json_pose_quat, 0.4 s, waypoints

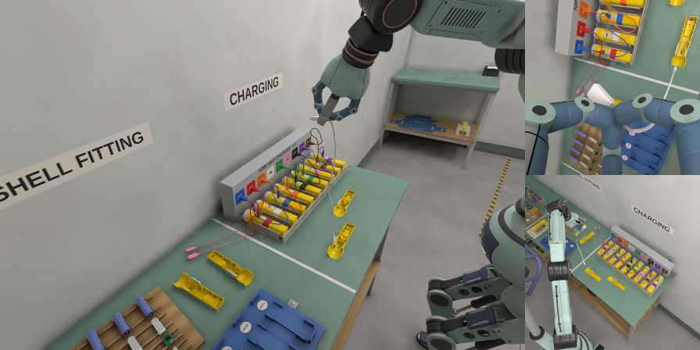R 537 317 451, 40 -21 -89, -79 42 -45, 0, tips 0 -7 131, 8 4 132, -7 4 133. Base. Camera 372 898 679, 42 -74 -53, -88 -47 -4
{"arm": {"position": [0.537, 0.317, 0.451], "rotation": [0.120, -0.503, 0.833, -0.197], "gripper": 0.000, "thumb": [0.000, -0.007, 0.131], "index": [0.008, 0.004, 0.132], "middle": [-0.007, 0.004, 0.133]}, "base": [0.000, 0.000, 0.000]}

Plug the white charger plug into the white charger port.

{"arm": {"position": [0.537, 0.318, 0.451], "rotation": [0.123, -0.500, 0.834, -0.199], "thumb": [0.000, 0.000, 0.126], "index": [-0.004, -0.002, 0.122], "middle": [0.006, -0.004, 0.122]}}
